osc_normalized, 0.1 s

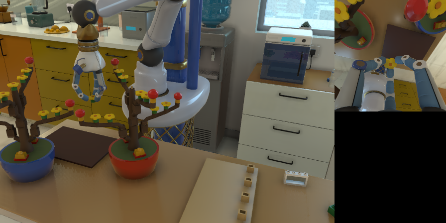R 459 -9 216, 0 -1 -100, -26 -97 1, 23, tips 0 -19 146, 18 10 146, -17 9 146. Base. Camera 1198 559 585, -84 -35 -42, -39 92 1

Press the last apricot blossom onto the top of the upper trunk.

[0.050, 0.077, 0.114, -0.004, -0.001, 0.017, 0.89, 0.000, 0.000, 0.000, 0.000, 0.000, 0.000, 0.000, 0.000, 0.000, 0.000, 0.000, 0.000]
